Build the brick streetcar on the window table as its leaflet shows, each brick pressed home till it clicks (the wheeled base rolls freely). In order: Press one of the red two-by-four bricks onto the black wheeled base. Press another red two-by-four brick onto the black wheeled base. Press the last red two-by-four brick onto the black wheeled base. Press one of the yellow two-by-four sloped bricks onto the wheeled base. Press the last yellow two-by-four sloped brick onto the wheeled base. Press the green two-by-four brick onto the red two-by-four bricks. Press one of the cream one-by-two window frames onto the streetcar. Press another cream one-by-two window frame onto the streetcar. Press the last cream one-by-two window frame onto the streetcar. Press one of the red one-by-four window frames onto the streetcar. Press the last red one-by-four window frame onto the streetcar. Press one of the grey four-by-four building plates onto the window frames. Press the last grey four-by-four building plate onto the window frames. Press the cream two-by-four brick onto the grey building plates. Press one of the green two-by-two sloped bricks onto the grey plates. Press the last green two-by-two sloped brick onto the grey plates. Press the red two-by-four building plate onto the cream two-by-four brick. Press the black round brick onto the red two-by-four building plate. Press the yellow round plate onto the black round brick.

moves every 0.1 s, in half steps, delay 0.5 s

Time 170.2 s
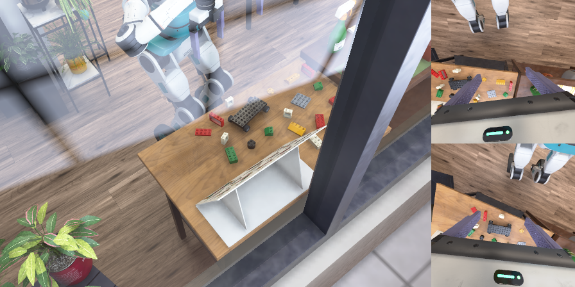C553 R481734539500600500561500579128e420699509 L540729594500600500561500579128e557678666

hold
R500496500 L500496500
R500482500e500482500 L500482500e500482500
R500466500e500466500 L500466500e500466500
R500454500e500458500 L500456500e500458500
R500450500e503456501 L500452500e499456498
R500452500e503454501 L500450500e497454499
R500460500e500458500 L500458500e500460500
R500462500e500460500 L500462500e500462500
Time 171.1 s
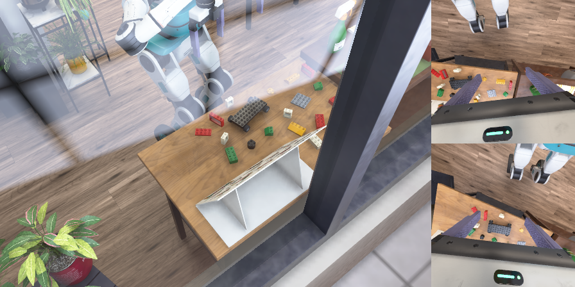C553 R481729539500600500561500579128e420695509 L540725594500600500561500579128e557674666

R500464500e500462500 L500464500e500462500
R500464500e500464500 L500464500e500462500
R500472500e497466499 L500472500e503466501
R500486500e497478499 L500486500e504478502
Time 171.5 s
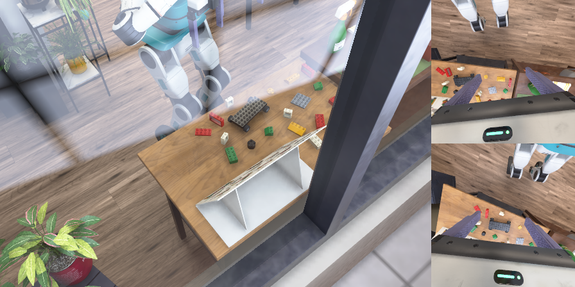C553 R480719539500600500561500579128e420685510 L540715594500600500561500579128e557664666

hold
hold
hold
hold
